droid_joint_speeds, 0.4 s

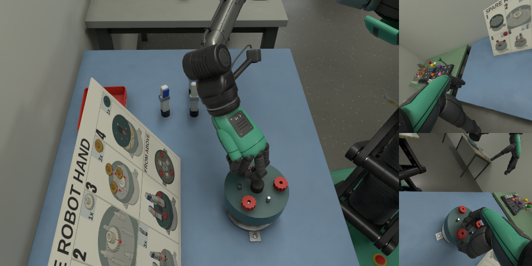R joints 113 58 -105 89 129 -69 -67, 523 -213 117, 0 -2 -100, 0 100 -2, 31, tips 15 24 124, 24 71 125, 6 70 125, -10 40 61, -22 40 55. L joints 86 49 -50 112 60 -98 50, 542 177 241, 0 0 -100, -100 0 0, 96, tips 15 12 123, 21 -106 124, 4 -106 125, -12 -107 122, -28 -104 102. Torso joints 194. Base. Camera 849 8 686, -42 -46 -78, -75 66 2

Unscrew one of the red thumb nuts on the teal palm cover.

[0.31, 0.41, -0.27, 0.85, -1.28, 0.78, 2.51, 0.67, 0.000, 0.000, 0.000, 0.000, -0.002, 0.001, 0.000, 0.000, 0.000, 0.000, 0.000, 0.002, 0.001, -0.001, 0.004, 0.00, 0.00, 0.00, 0.00, 0.00, 0.00, 0.00, 0.00, 0.000, 0.000, 0.000, 0.000, 0.000, 0.000, 0.000, 0.000, 0.000, 0.000, 0.000, 0.000, 0.000, 0.000, 0.000, 0.000, 0.000, 0.000, 0.000]
